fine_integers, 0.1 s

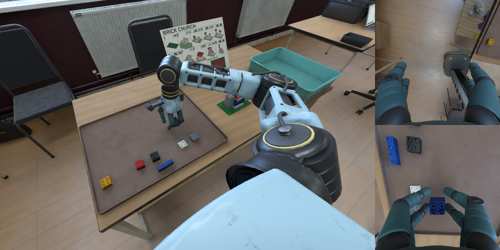R 445 -286 93, 2 8 -100, 99 -15 0, 22, tips 19 -19 131, 19 19 131, -19 21 131, -19 -22 132. L 397 339 314, 0 0 -100, 0 -100 0, 112, tips 19 66 131, 19 -66 131, -19 -66 131, -19 66 131. Head -44 50. Camera 108 -54 556, 46 -45 -77, -70 -72 0
44515,-28644,9296,-23369,-20170,-1035,2185,1852,-1909,13108,1857,1896,13087,-1857,2096,13138,-1857,-2170,13156,39678,33859,31435,31401,6,-39,11170,1856,6610,13104,1857,-6608,13104,-1857,-6608,13104,-1857,6614,13101,-7692,8728

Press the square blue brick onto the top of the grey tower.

43230,-35259,10032,-23463,-20083,-907,2193,1853,-1951,13126,1857,1938,13070,-1857,669,12654,-1857,-619,12655,39677,33852,31442,31404,14,-38,11170,1856,6611,13104,1857,-6608,13104,-1857,-6608,13104,-1857,6614,13101,-7684,8729
